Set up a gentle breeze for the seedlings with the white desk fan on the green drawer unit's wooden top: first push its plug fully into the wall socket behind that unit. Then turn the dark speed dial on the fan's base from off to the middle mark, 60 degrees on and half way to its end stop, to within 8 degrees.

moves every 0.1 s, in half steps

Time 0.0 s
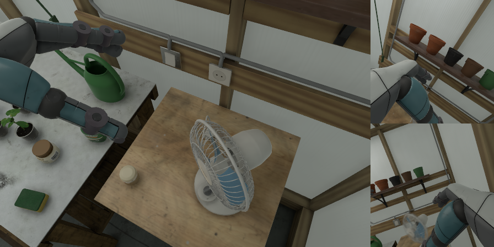C560 R522598194464549580577467555119t521486652i530630654m506630655e475556038 L475559298584553514516500401119t521513652i530370654m506370654e340583304

hold
L504510507504500503500t500497501i500503501m500504500
L507528517510502506500t500493501i500507501m500507500
L512550530516504507500t500490501i500510501m500510500
L516566541521504509500t500489500i500510500m500511500
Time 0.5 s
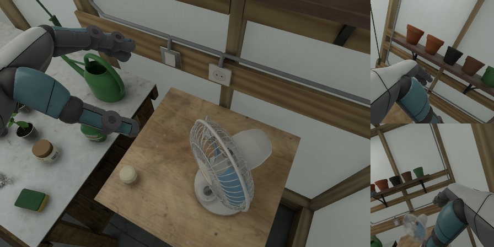C560 R522598194464549580577467555119t521486652i530630654m506630655e475557038 L476566302582555517514509401105t522505653i530380655m506379654e341588307

L520578551525504511500t500490500i500510500m500511500
L517584555527506515500t500490500i500510500m500511500
L516584553527508515500t500490500i500510500m500510500e494578526
L514578549525508511500t500494500i500509500m500505500e453530483
L507574549525508511500t500495500i500503500m500505500e433502458
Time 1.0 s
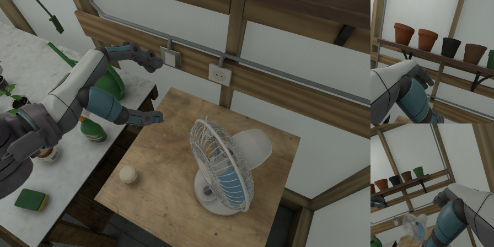C560 R523598195464549579577467555119t521486652i530630654m506630655e475557038 L481588317577559524504533406076t522491653i530395655m506393654e340606314

L500578553527510512500t500501500i500499500m500501500e431504454
L498586561527512512500t500490500i500505500m500504500e437508453
L496592566527514515500t500499500i500501500m500501500
L494594567528516517500t500497500i500501500m500502500
L492592564528518517500t500502500
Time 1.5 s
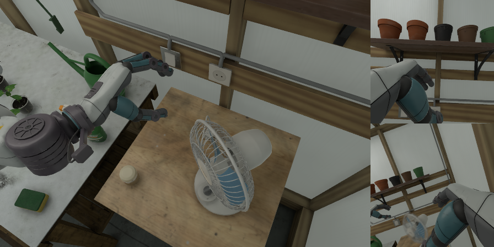C560 R523598195464549580577467555119t521486652i530630654m506630655e475557038 L481611333573561530486556418070t522487653i530397655m506396655e324608303

L492592559526520518500
L492590555524522519500
L495590553524522519500
L502588552522524519500
L507586549521524520500
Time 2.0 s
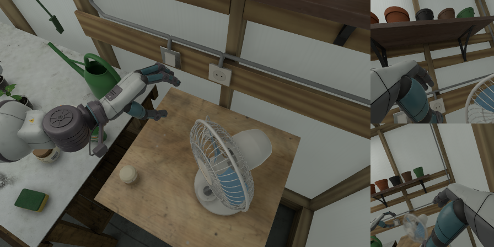C560 R522598194464549580577467555119t521486652i530630654m506630655e475557038 L481635346569567529460568438070t522487653i530397655m506397655e319611299

L511582544519524521500
L516576541518526524500
L522570538515526526500
L528564537512524525500e549458530
L530558533512524525500e559450531
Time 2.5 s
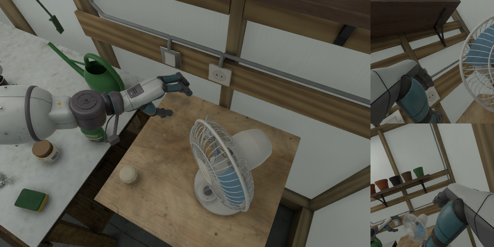C560 R522598194464549580577467555119t521486652i530630654m506630655e475557038 L485653356560576525436565459070t522487653i530397655m506397655e327607305

L533554530512524525500
L531544526511520524500
L529536523507518521500
L530532520507518521500
L528530517509518520500
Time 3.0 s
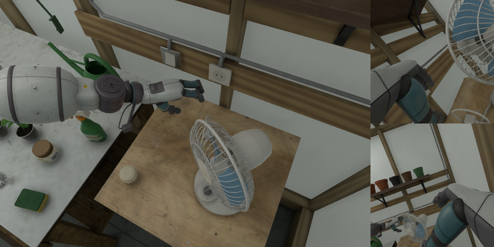C560 R522598194464549580577467555119t521486652i530630654m506630655e475557038 L494666363546586522415550481070t522487653i530397655m506397655e345594312

L528528514508518518500
L528528514507520521500
L530530513508524523500e576466517
L532532507510526522500e574478518
L531532506511526524500e573482516
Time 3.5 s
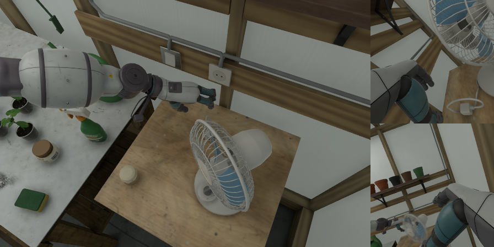C560 R522598194464549580577467555119t521486652i530630654m506630655e475557038 L501675366533592522406533504070t522487653i530397655m506397655e364584316

L529530502511528524500e574482513
L524528498508530523500e570484511
L522526494507528521500e565488509
L520524491509528520500e558492509
L517522490508526518500
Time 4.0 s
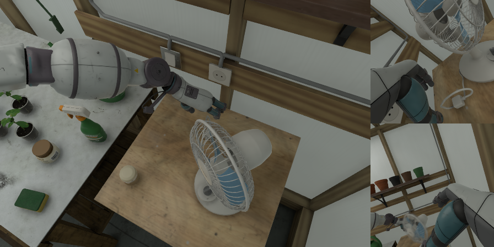C560 R522598194464549580577467555119t521486652i530630654m506630655e475556038 L507683364519595523406511532070t522487653i530397655m506397655e383580319

L514516492506522515500
L511514491505518513500
L508512491503516510500
L506510494502512508500
hold
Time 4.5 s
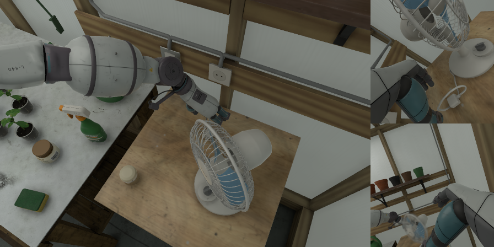C560 R522598194464549580577467555119t521486652i530630654m506630655e475556038 L509686363513596524411500546070t522487653i530397655m506397655e393579320

hold
hold
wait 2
L502516499502500499500t500497500i500502500m500503500
L504532495503500498500t500495500i500504500m500505500
L505548493503500498500i500504500m500505500
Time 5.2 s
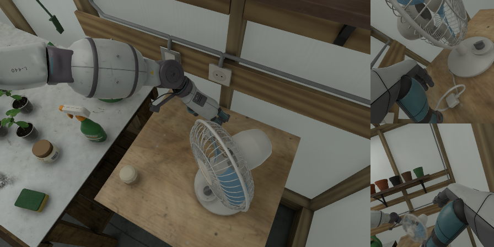C560 R522598194464549580577467555119t521486652i530630654m506630655e475556038 L510689362513596525411500545066t522485653i530398655m506399655e394580321

L507554492505500497500t500496500i500505500m500505500
L507560492505500497500t500496500i500505500m500504500
L507558492505500497500t499500500i500501500m500501500
L505556493505500497500t500491499i500506499m500503499
L503548494505500497500t500499500i500501500m500501500
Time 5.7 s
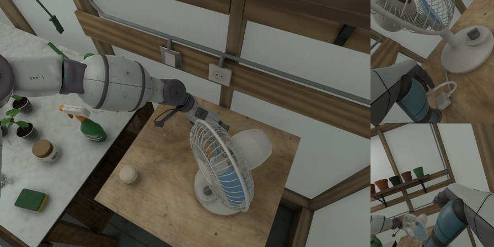C560 R522598194464549580577467555119t521486652i530630654m506630655e475556038 L511704360515594530411500545055t521480653i530404655m506404654e396588325

L502542495503500498500t500497500i500503500m500502500
L500536496503500498500t500502500i500499500m500499500
L498530497503500498500i500499500
L501522497
L501512497
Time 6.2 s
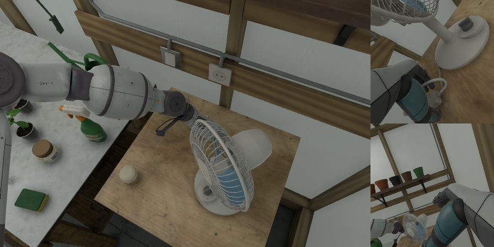C560 R522598194464549580577467555119t521486652i530630654m506630655e475556038 L512713359517593532411500545053t522479653i530405655m506405654e396593327

hold
hold
hold
Lt500497500i500504500m500503500
Lt500495500i500505500m500504500
Li500505500m500504500
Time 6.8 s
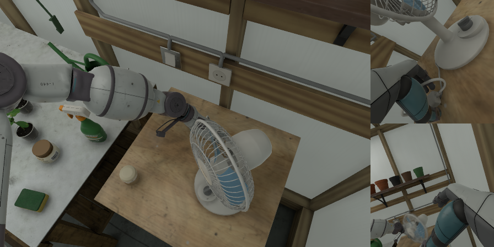C560 R522598194464549580577467555119t521486652i530630654m506630655e475556038 L512714359517593532411500545047t522476653i530409655m506408654e396593327

Lt500496500i500506500m500504500
Lt500497500i500506500m500504500
Lt500497500i500506500m500504500
Lt500497500i500506500m500504500
Lt500496500i500506500m500504500
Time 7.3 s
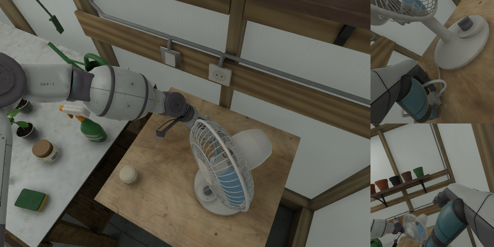C560 R522598194464549580577467555119t521486652i530630654m506630655e475556038 L512714359517593532411500545035t522472653i530417655m506414654e396593327

Lt500496500i500501500m500504500
Lt500501500m500504500
Lm500504500
Lt500490498i500509498m500502499
Lt502469492i500521494m500506498
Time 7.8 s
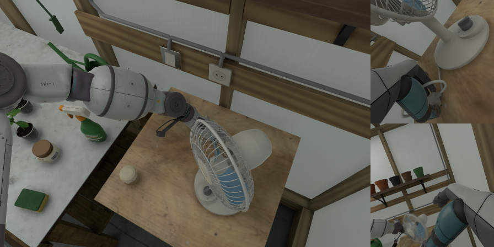C560 R522598194464549580577467555119t521486652i530630654m506630655e475556038 L512714359517593532411500545032t522471653i530419655m506417654e396593327

Lt505454482i500530488m500512495
Lt506451479i499533486m500515494
Lt506451479i498534486m500516494
Lm500517493
Lt507452479
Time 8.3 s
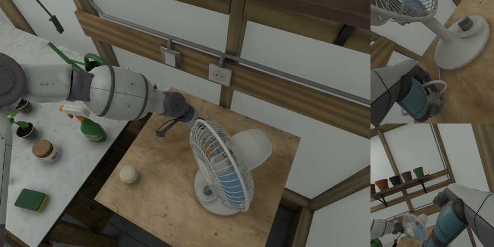C560 R522598194464549580577467555119t521486652i530630654m506630655e475556038 L512714359517593532411500545029t521468653i533420655m506417654e396593327

hold
L497492502503498501500
L493476504506498503500
L484460512513496507500
L468454520520492512500
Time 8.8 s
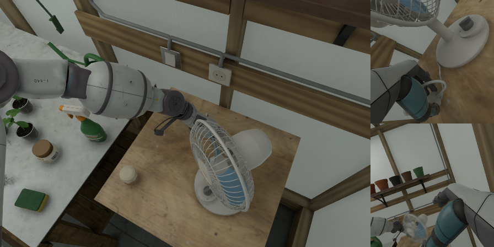C560 R523598195464549579577467555119t521486652i530630654m506630655e475556038 L509708361513591539410495543029t522468653i533419655m506417654e398586324

L458454528528492514500
L455458534533492514500
L464466534534492508500
L476472530535494501500
L486478524536496496500
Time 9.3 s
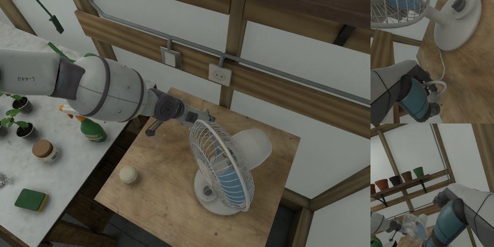C560 R523598194464549580577467555119t521486652i530630654m506630655e475556038 L499698371505576565408479532029t522468653i533420655m506417654e407565311

L491478521537496493500
L493478520536498491500e532480480
L498478517534500488500t507452479i496535485m501517493
L499482514533502486500e493510508
L502482512535504485500t506449478i496536485m501519493e477522520
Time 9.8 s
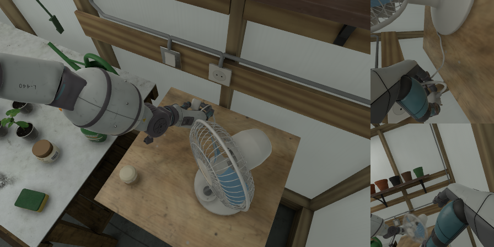C560 R523598194464549580577467555119t521486652i530630654m506630655e475556038 L499691376512551585405480525029t522468653i533420655m506417654e411562308

L504482511532506484500e471530526
L507482505531510482500e470536528
L513482502530512481500e468542532
L513484499528514480500i497537484m500520493e466548533
L514484501528514480500e466550533
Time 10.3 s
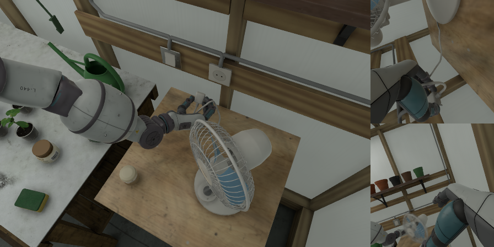C560 R523598194464549580577467555119t521486652i530630654m506630655e475556038 L502685378527523594405489530029t521468653i531420655m506418655e403571316

L514484501528514480500e470554533
L516484500528516480500e475556533
L516484500529516479500e478558531
L516484500529514479500e483562530
L515484503528514480500e483560528
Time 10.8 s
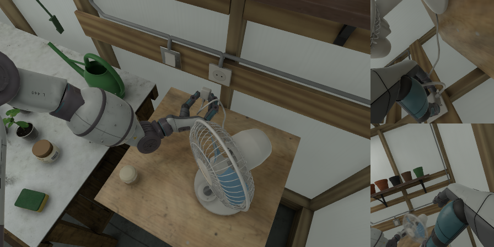C560 R523598194464549580577467555119t521486652i530630654m506630655e475557038 L507679378541492591409498541029t521468653i530420655m506418655e396586324

L515482503528514480500e485562527
L515486503526514481500e489562525
L514486504524514482500e493556520
L513488502521512484500e495550516
L511490503518510487500e496544514
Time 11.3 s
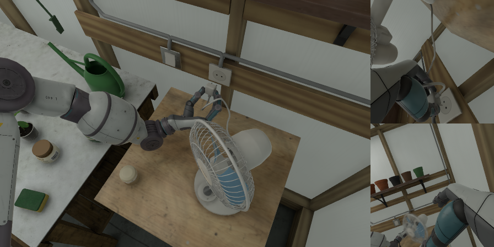C560 R523598194464549580577467555119t521486652i530630654m506630655e475557038 L511675378547468582414503550029t521468653i530420655m506418655e394600329

L509490504515508489500e497534511
L505492502509506492500e499524507
Le500512504
L500498500502500499500
hold
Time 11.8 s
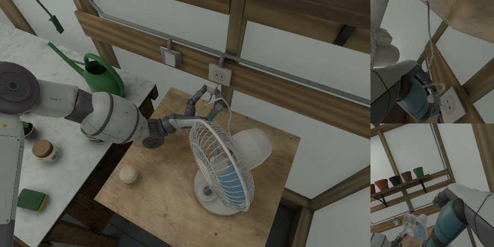C560 R523598194464549580577467555119t521486652i530630654m506630655e475556038 L513673378548459577416503554029t521468653i530420655m506418655e393605331

hold
L505500509499496498500
L509500516499492498500
L509500520500492500500
L511498519500492500500
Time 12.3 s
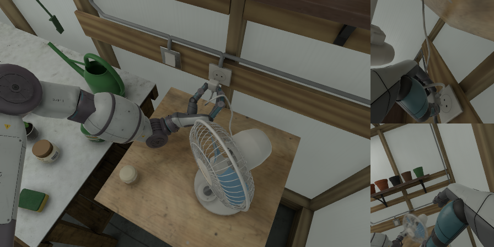C560 R523598194464549580577467555119t521486652i530630654m506630655e475556038 L514673381544459580413503550029t521468653i530420655m506418655e393608332

L510500517500494500500
L510498517500496500500e508506502
L509498520e510502501
L508500518
L509498516
